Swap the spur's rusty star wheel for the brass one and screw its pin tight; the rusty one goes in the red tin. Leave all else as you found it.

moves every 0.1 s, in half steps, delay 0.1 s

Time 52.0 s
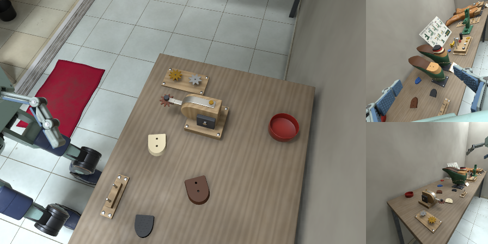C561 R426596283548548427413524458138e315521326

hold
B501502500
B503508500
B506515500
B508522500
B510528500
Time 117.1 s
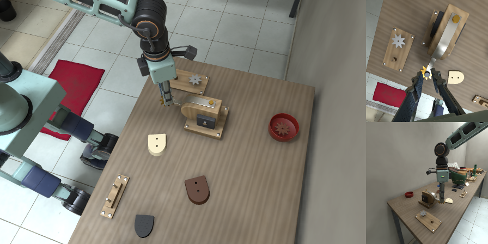C561 R474658359499600500544501410026e394553363

R500500500500388500500
R500500500500388500500
R500500500500388500500
R500500500500388500500
R500500500500388500500
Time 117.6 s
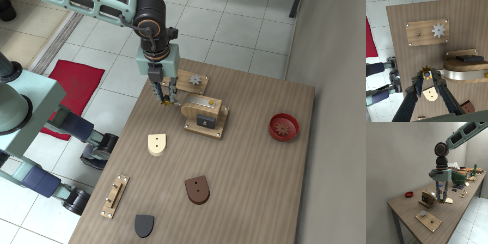C561 R474658359499600500600501495026e394553358

R500500498500388500500
R500500498500388500500
R500500500500388500500
R500500500500388500500
R500500500500388500500
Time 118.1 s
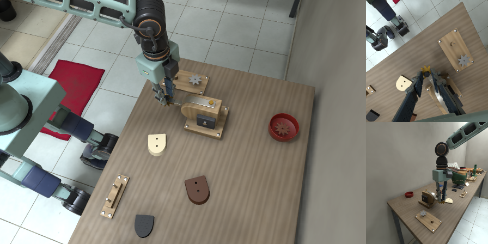C561 R475658359500600500561500580026e395553353

R500502500500388500500
R500502500500388500500
R500500500500388500500
R500500500498388500500
R500500500498388500500
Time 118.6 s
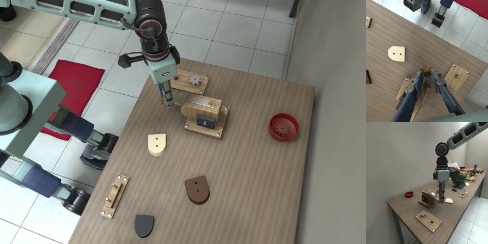C561 R475658359500600500450500586026e395553347

R500500500500390500500
R500500500500388500500e504506470
R500500500500388500500
R500500500500388500500
R500500500500388500500
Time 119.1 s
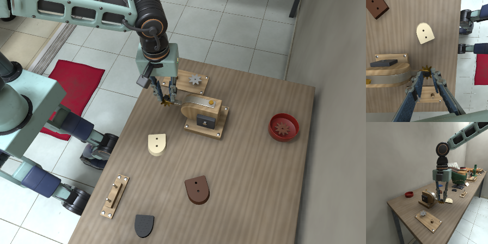C561 R475658359500600500400500497026e396554340

R500500500500388500500
R500500500500386500500
R500500500500386500500
R500500500500388500500
R500502500500388500500
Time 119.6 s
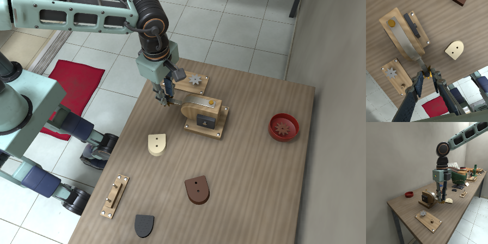C561 R475658359500600500445500416026e397557333

R500500500500388500500
R500500500500412500500
R500500500500460500500
R500500500500492500475
R500500500
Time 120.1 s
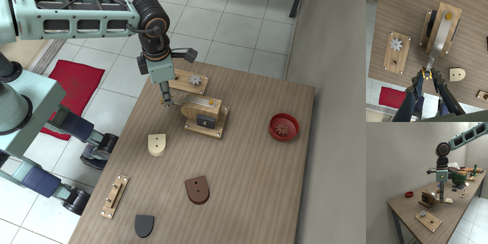C561 R475658359500600500525500403026e398560326

hold
hold
hold
hold
R500500500500524500500
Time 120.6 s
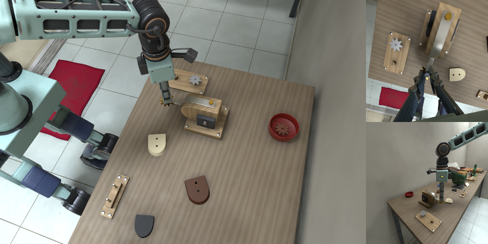C561 R475658359500600500524500403015e398559327

R500502500500570500500
R500502500500602500500
R500502500500610500500
R500502502500612500500
R500502502500614500500
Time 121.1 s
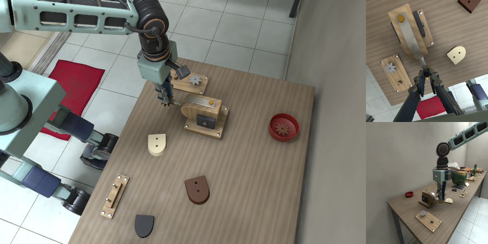C561 R475658359500600500459500409015e397557332

R500502502500614500500
R500502502500612500500
R500502502500612500500
R500502502502612500500
R500502502502612500500
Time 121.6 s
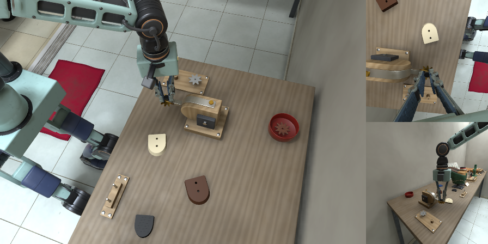C561 R474658359500600500400500504015e396554340

R500502502500612500500
R502502502500612500500
R502502502500612500500
R502502502500612500500
R502502502500612500500
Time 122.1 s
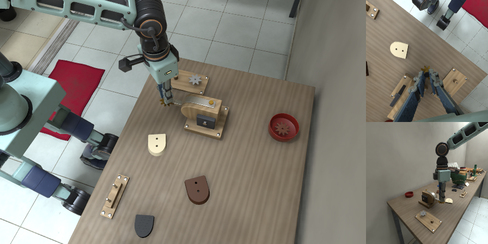C561 R474658359500600500455500589015e395553346

R502502502500612500500
R502502500500612500500
R502502500500612500500
R502502500500612500500
R502502500500612500500
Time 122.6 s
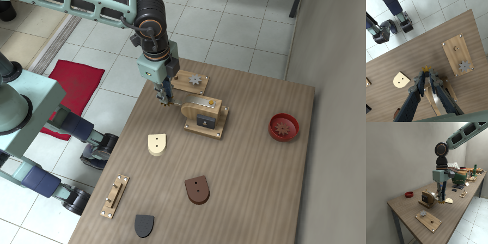C561 R474658359499600500548501588015e395553352

R502502500500612500500
R502502500500612500500
R500502500500612500500
R500502500500612500500
R500502500500612500500
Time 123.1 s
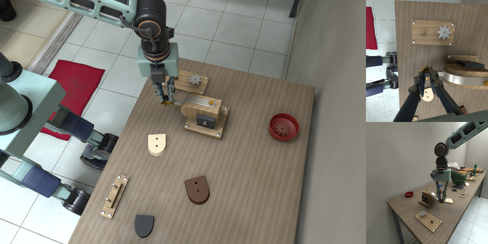C561 R474658359499600500600501499015e395553357

R500502500500612500500
R500502500500612500500
R500502500500612500500
R500502500500614500500
R500502500500586500500
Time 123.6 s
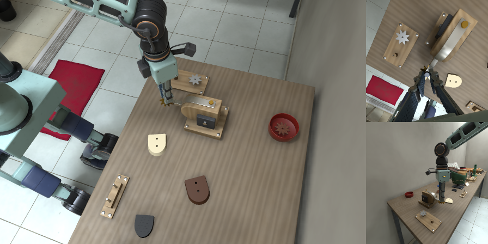C561 R475658359500600501538501407015e394553362

R500502502500540500500
R500502502500512500500
hold
hold
R500502500500500502522
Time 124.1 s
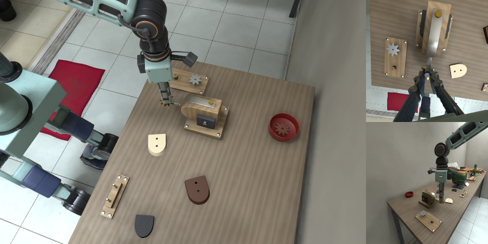C561 R475658359500600500510500400014e394554365

hold
hold
hold
R500500500
hold
R500488500
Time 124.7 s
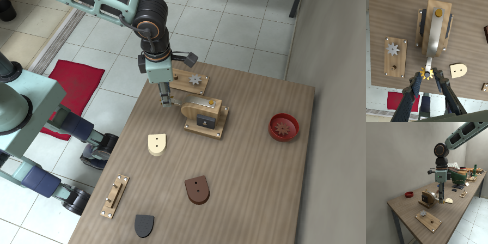C561 R475659359499600500510501400037e395554365

R500470500500498498500
R496452502500482494540
R488442504500458488540
R484440504498442484540
R482440506496438482540
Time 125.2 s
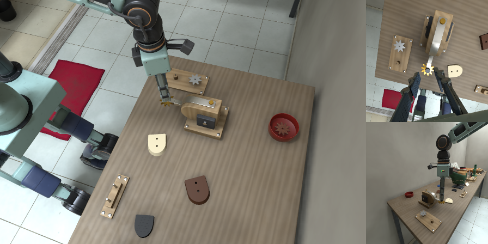C561 R474651360502600501520500402042e388550363

R486450506494444484540
R490464504494458488540
R496480502496476494540
R498492500500490498535
hold
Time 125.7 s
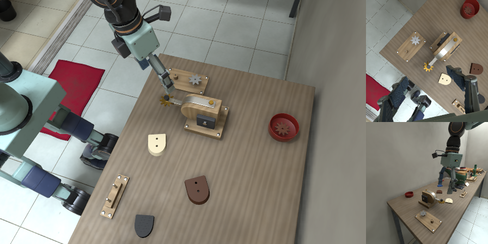C561 R470638361517599501564490424117e374545358

R500500500
hold
hold
hold
hold
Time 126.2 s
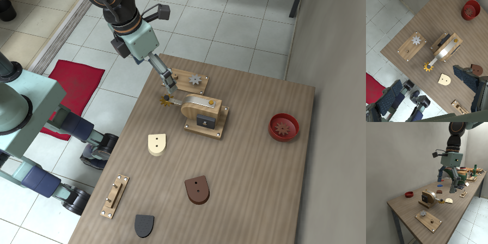C561 R470637361517599502565490424138e374544358

hold
hold
hold
hold
hold
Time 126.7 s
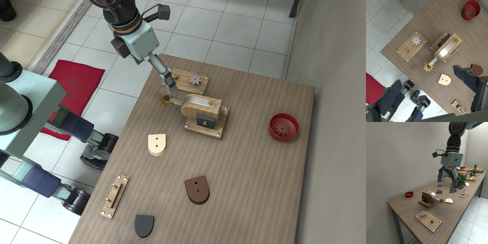C561 R470637361517599502564490424138e374544358

done
